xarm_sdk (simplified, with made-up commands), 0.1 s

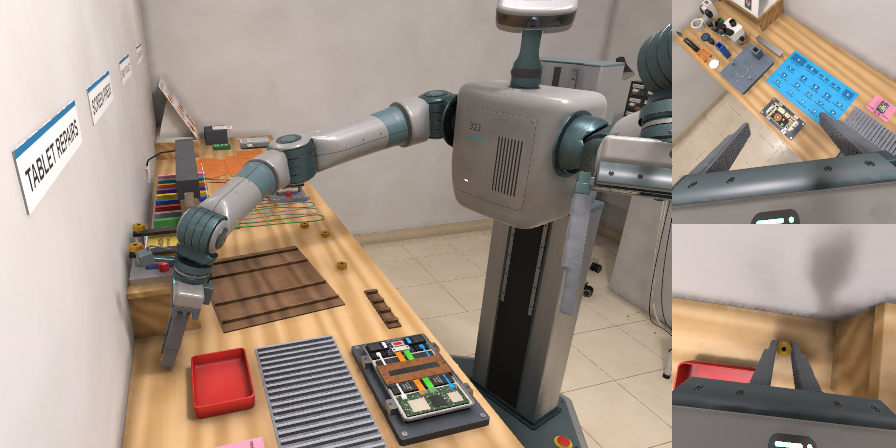R 863 -113 772, 31 -10 -94, -31 -95 0, 27. L 577 540 1103, 41 25 -88, 52 -85 0, 128. Base. Camera 1042 697 1361, -53 -76 -39, -82 57 1
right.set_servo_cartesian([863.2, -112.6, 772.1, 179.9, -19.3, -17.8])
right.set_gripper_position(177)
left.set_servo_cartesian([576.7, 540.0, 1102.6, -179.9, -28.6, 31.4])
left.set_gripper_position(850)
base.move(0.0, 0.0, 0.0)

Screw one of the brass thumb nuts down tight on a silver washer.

right.set_servo_cartesian([860.2, -112.8, 810.3, 179.8, -19.3, -18.5])
right.set_gripper_position(111)
left.set_servo_cartesian([576.5, 540.2, 1102.6, -179.8, -28.6, 31.3])
base.move(-0.1, -0.1, 0.0)
